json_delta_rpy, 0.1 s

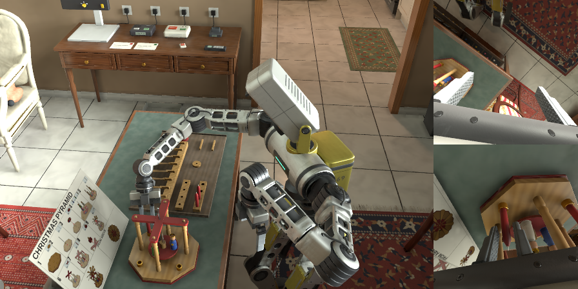R 569 -154 891, 11 49 -87, -98 21 0, 26. L 311 230 1150, 0 0 -100, 0 100 0, 110. Base. Camera 657 1003 2097, -24 -76 -60, -95 32 -2

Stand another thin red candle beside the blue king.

{"right": {"position": {"x": -1.6, "y": -6.3, "z": 15.2}}}
